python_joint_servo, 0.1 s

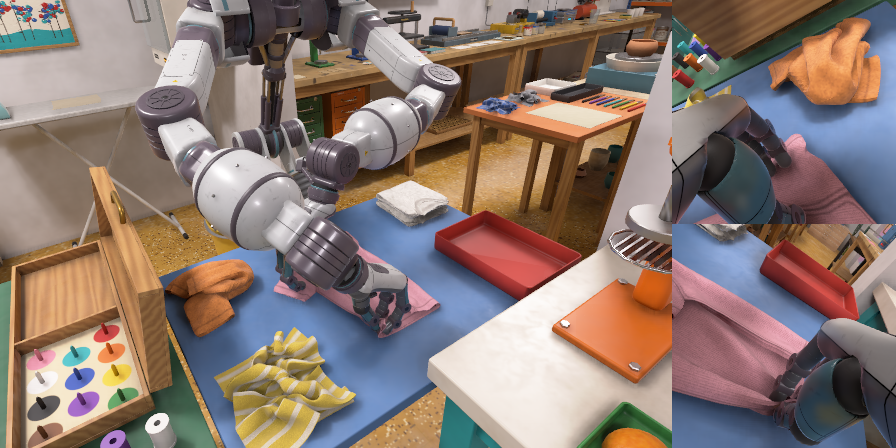R joints 92 34 -82 49 118 -69 -85, 853 -258 21, 0 1 -100, 4 100 1, 0, tips 21 53 151, 33 67 154, 5 66 153. L joints 90 4 -88 79 67 -58 1, 647 -296 34, -4 13 -99, -27 95 14, 45, tips 22 -25 154, 30 -91 154, 6 -91 155. Torso joints 484. Base. Camera 1302 -621 585, -73 46 -51, 55 83 -5
right.servo_j([1.605, 0.601, -1.423, 0.859, 2.062, -1.205, -1.476])
right.gripper.move(0.000)
right.move_thumb(0.021, 0.053, 0.151)
right.move_index(0.033, 0.067, 0.154)
right.move_middle(0.005, 0.066, 0.153)
left.servo_j([1.571, 0.067, -1.527, 1.380, 1.174, -1.005, 0.021])
left.gripper.move(0.045)
left.move_thumb(0.022, -0.025, 0.154)
left.move_index(0.030, -0.091, 0.154)
left.move_middle(0.006, -0.091, 0.155)
torso.move(0.484)
base.move(0.000, 0.000, 0.000)

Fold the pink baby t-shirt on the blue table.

right.servo_j([1.602, 0.597, -1.424, 0.853, 2.060, -1.202, -1.481])
right.move_thumb(0.025, 0.082, 0.138)
right.move_index(0.029, 0.046, 0.144)
right.move_middle(0.007, 0.057, 0.149)
left.servo_j([1.551, 0.059, -1.515, 1.370, 1.143, -0.957, 0.037])
left.move_thumb(0.022, -0.025, 0.153)
left.move_index(0.030, -0.090, 0.154)
left.move_middle(0.006, -0.090, 0.155)
